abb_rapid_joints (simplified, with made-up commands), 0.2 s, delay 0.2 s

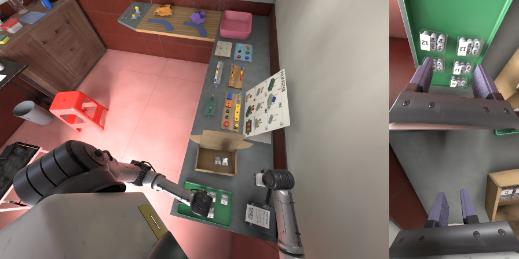R joints 30 25 -49 96 38 -98 8, 471 -148 917, 0 0 -100, -63 78 -1, 24. L joints 0 12 -63 116 4 -101 8, 198 -19 871, 4 -6 -100, 84 54 0, 68. Torso joints 502. Base. Camera 201 45 1629, 29 31 -90, 74 -67 0
T_ROB_R: MoveAbsJ [30.3,25.0,-48.8,96.1,38.4,-98.1,7.7], v10, fine, tool0;
T_ROB_R: g_MoveTo 24.3;
T_ROB_L: MoveAbsJ [-0.2,11.7,-63.4,115.9,4.4,-101.2,7.9], v10, fine, tool0;
T_ROB_L: g_MoveTo 68.3;
Set_torso [502.3];
Set_base [0.0,0.0,0.0];

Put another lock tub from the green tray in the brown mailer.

T_ROB_L: MoveAbsJ [-3.7,11.1,-68.0,113.0,-0.2,-97.1,9.9], v100, fine, tool0;
Set_base [0.1,0.0,0.0];
